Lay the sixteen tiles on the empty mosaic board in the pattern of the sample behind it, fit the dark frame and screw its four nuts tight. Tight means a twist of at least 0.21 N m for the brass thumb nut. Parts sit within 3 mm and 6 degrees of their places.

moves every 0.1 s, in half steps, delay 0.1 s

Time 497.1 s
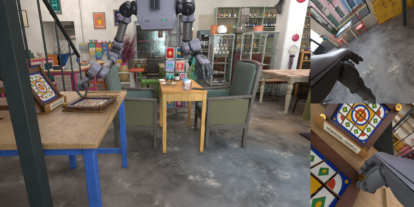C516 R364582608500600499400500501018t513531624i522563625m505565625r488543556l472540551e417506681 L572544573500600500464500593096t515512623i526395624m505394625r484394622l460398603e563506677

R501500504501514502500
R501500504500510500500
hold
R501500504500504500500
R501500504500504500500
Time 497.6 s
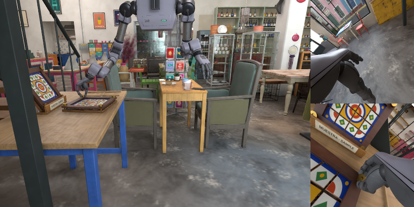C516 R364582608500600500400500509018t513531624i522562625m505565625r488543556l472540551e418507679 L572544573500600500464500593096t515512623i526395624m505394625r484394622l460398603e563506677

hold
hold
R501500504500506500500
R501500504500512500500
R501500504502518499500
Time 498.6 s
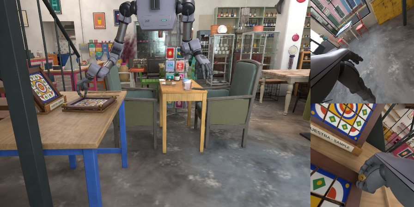C516 R364582608500600500403500525018t515531624i522562625m505565625r488543556l472540551e418509675 L572544573500600500464500593096t515512623i526395624m505394625r484394622l460398603e563506677

hold
R501500504500502500500
R501500504500502500500
hold
hold
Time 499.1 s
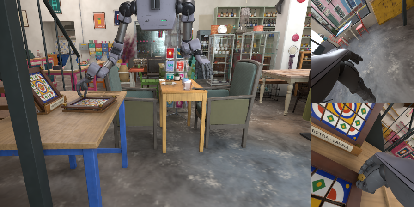C516 R364582608500600500404500528018t515531624i522562625m505565625r488543556l472540551e418509674 L572544573500600500464500593096t515512623i526395624m505394625r484394622l460398603e563506677

R501500504500506500500
R501500504500512500500
R501500504502520499500
R501500504502524499500
R502500503500520500500
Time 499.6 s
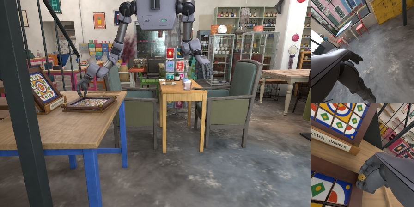C516 R364582608500600500408500539018t515531624i522562625m505565626r488543556l472540551e418510671 L572544573500600500464500593096t515512623i526395624m505394625r484394622l460398603e563506677

R502500503500512500500
R502500506502508499500
R502500506502506499500
R502500506500504500500
R503500505500504500500
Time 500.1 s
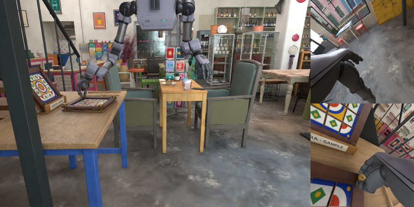C516 R364582608500600500411500545018t515531624i522562625m505565626r488543556l472540551e418510669 L572544573500600500464500593096t515512623i526395624m505394625r484394622l460398603e563506677

Rt505528489m500482492
hold
hold
R502500506502510499500
R502500506502518499500
R502500503500520500500
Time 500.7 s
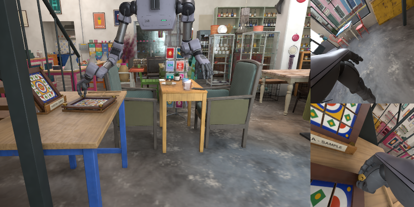C516 R364582608500600500414500551018t514531624i522562624m505565626r488543556l472540551e418510667 L572544573500600500464500593096t515512623i526395624m505394625r484394622l460398603e563506677

R503500505500514500500
R503500505500510500500
hold
R502500503502506499500
hold
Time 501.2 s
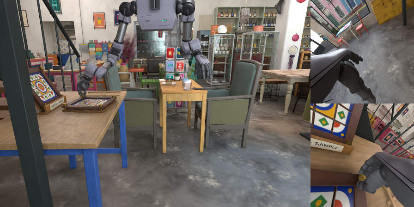C516 R364582608499600500418500558018t513531624i522562624m505565626r488543556l472540551e418511665 L572544573500600500464500593096t515512623i526395624m505394625r484394622l460398603e563506677

hold
R503500505t505522492i499491497m500486494
Rt502508498i500497499m500495498
Rt500499500i500501500m500500501
Rm500501500
Ri500501500
Rt500500499m500501499
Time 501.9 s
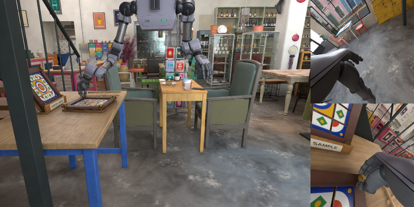C516 R364582608500600501419499559023t513528624i522565625m505567626r488543556l472540551e418511665 L572544573500600500464500593096t515512623i526395624m505394625r484394622l460398603e563506677

Rt500498500i500502500m500503500
Rt501493500i501507500m500506500r500499503l500499502
Rt501490500i501511500m500507500r500498506l501498505
Rt501493500i501510500m500504499r500498508l501498506
Rt501497500i500504500l500499505
Ri500499500r500500504l500500504
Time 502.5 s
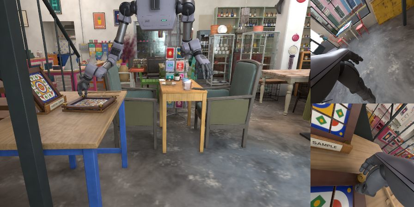C516 R364582609500600501419500559041t514520624i523576625m505574625r489540563l473538556e418511665 L572544573500600500464500593096t515512623i526395624m505394625r484394622l460398603e563506677

hold
Rr500500502
R500498500
R500492500
R500484500
R499470498
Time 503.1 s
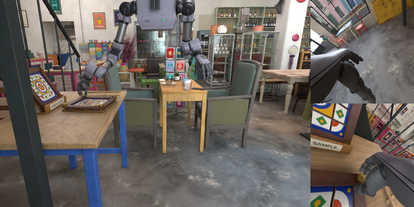C516 R364581609500600500419500559039t515520624i523574625m505574625r489540566l473538559e418510666 L572544573500600500464500593096t515512623i526395624m505394625r484394622l460398603e563506677

R503460493500494500500
R514460478500482500500
R531470460500466500500
R552482434499446498500
R566492415499430498500
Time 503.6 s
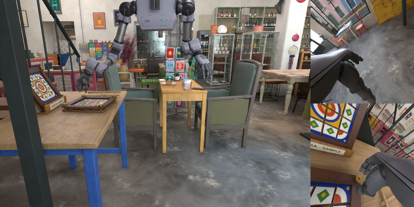C516 R368572603500600500410500544039t515520624i523574625m505574625r489540566l473538559e421511667 L572544573500600500464500593096t515512623i526395624m505394625r484394622l460398603e563506677

R574498402500420500500
R578500397500414500500
R581502395498412501500
R580502393497410499500
R581502395499412498500
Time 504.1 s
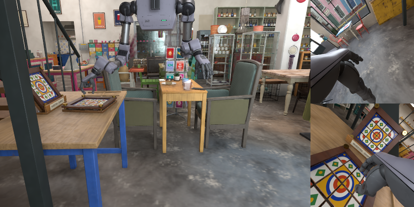C516 R388572578500600501404500473039t515520624i523574625m505574625r489540566l473538559e438515661 L572544573500600500464500593096t515512623i526395624m505394625r484394622l460398603e562506677

R579500395499412498500
R579506395497412499500
R576514398496416498500
R568524411498426497500
R557530423499438498500
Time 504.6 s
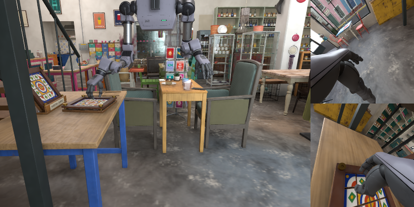C516 R408574551500600501450500414039t515520624i523574625m505574625r489540566l473538559e445516647 L572544573500600500464500593096t515512623i526395624m505394625r484394622l460398603e562506677

R537526451499458498500
R523518473499476498500
R508510490499490498500
R502504496
hold
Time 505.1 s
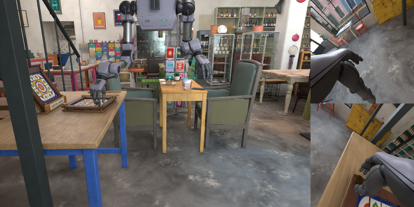C516 R415578542500600500474500403039t515520624i523574625m505574625r489540566l473538559e445515641 L572544573500600500464500593096t515512623i526395624m505394625r484394622l460398603e563506677

hold
hold
hold
R500512500t500501500i500499500m500499500
R501522502t500505500i500496500m500495500
R500518500
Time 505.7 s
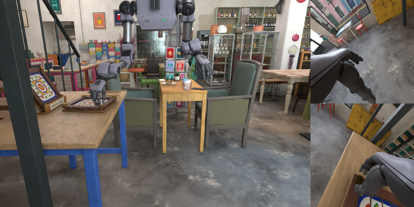C516 R415581542500600500474500403037t515521624i523573625m505573625r489540566l473538559e445515641 L572544573500600500464500593096t515512623i526395624m505394625r484394622l460398603e563506677

R500510500i500496500m500495500
Rt500504500i500496500m500495500
Ri500496500m500495500
Rt500504500i500496500m500495500
Rt500504500i500496500m500495500
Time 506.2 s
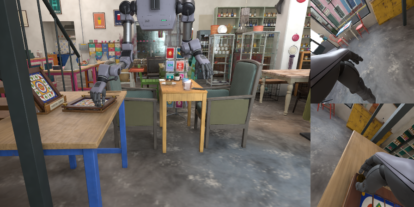C516 R415582542500600500474500403024t515527624i522566625m505565625r489540566l473538559e445515640 L572544573500600500464500593096t515512623i526395624m505394625r484394622l460398603e563506677

Rt500499500i500496500m500501500
Ri500496500m500501499
Ri500496500
Rt500502500i500501500m500498500
Rt501511498i500497499m500494499r500500498l500500499
Rt501516496i500494498m500492498r500500497l500500497
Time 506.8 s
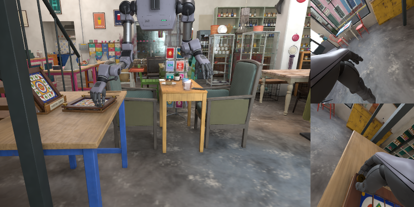C516 R415582542500600500474500403022t515527624i522563625m505565625r489540566l473538559e445515640 L572544573500600500464500593096t515512623i526395624m505394625r484394622l460398603e563506677

Rt501516496i499493498m500492497
Rt502517495i499492497m500491496r500500497
R500500500500508500500t502520494i499491497m500489496r500500497l500500498
R500500500500518500500t502521493i499491497m500489495l500500498
R498498501500532500500t503522493i499490497m500488495r500500497l500500498
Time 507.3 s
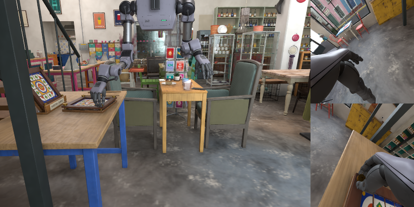C516 R415582542500600500469500405019t514529624i522562625m505564625r489540561l473538555e446515640 L572544573500600500464500593096t515512623i526395624m505394625r484394622l460398603e563506677

R497500499500540500500t504524492i499489497m500486495l500501498
R499500498500544500500t504525491i499488496m500485494r500501497l500501498
R500500500501546502500t504527490i499487496r500501497l500501498
R498500501501548502500t504528489i499487495m500485493l500501498
R498500501500548500500t504529489i499486495m500484493r500501498
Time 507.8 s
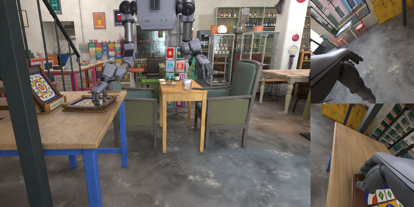C516 R415582542500600500435500424018t514530624i522561625m505564625r488541557l472539552e452514637 L572544573500600500464500593096t515512623i526395624m505394625r484394622l460398603e562506677

R499500503500546500500l500501499
R501500502500542500500
R501500502501528502500
R499500503501516502500
R499500503500508500500
